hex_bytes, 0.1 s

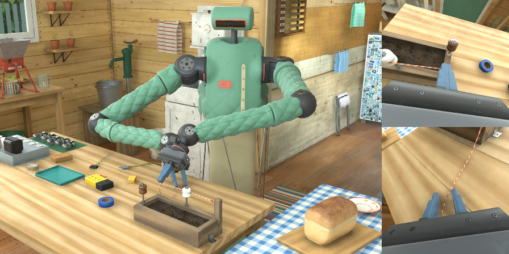R -46 788 1803, 23 64 -73, -95 0 -30, 30. L -113 680 1603, -49 63 -60, -77 0 64, 0. Camera 806, 0 29 96, 100 0 0

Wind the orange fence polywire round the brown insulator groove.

7F57FE808800800800BA2800801800800800800FF3
